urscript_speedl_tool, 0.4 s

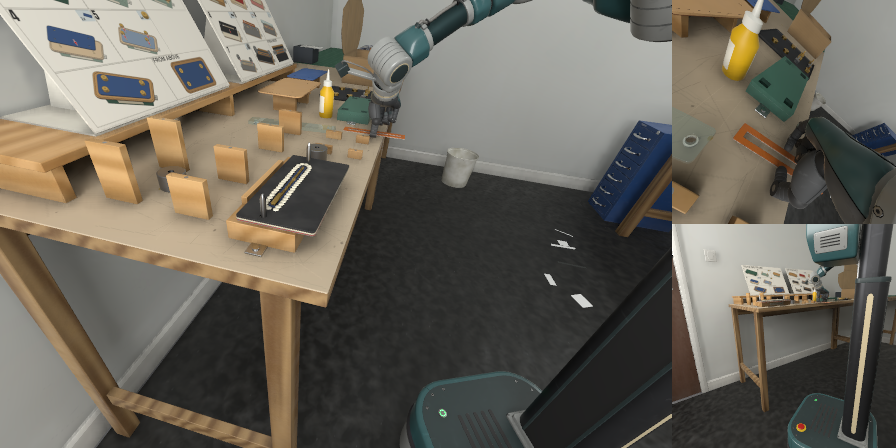R 125 280 832, 1 100 3, 19 -3 98, 13, tips 17 27 106, 18 67 107, 6 44 65, -10 41 57, -21 40 52. Base. Camera 1075, 5 57 82, 100 -8 0

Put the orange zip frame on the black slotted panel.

speedl(in_tool([0.002, 0.000, -0.011, 0.00, 0.00, 0.00]), a=5)
rq_move(255)
set_thumb([0.000, 0.000, 0.000])
set_index([0.000, 0.000, 0.000])
set_middle([0.000, 0.003, -0.006])
set_ring([-0.001, 0.002, -0.003])
set_little([-0.001, 0.003, -0.003])
set_base([0.000, 0.000, 0.000])
